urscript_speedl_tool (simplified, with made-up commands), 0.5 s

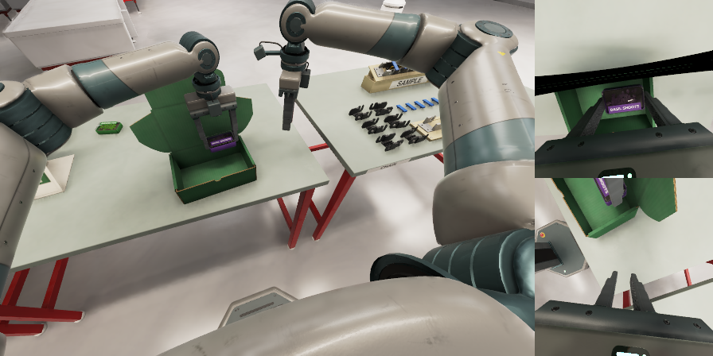R 64 377 514, -1 100 -1, 22 1 98, 30. L -153 431 490, 0 100 1, 92 0 40, 87. Base. Camera 553, 0 79 61, 100 0 0

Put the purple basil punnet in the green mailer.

right: speedl(in_tool([0.000, 0.000, 0.000, 0.00, 0.00, 0.00]), a=5)
right: rq_move(196)
left: speedl(in_tool([-0.002, 0.002, 0.120, 0.00, 0.00, 0.00]), a=5)
left: rq_move(89)
set_base([0.000, 0.000, 0.000])
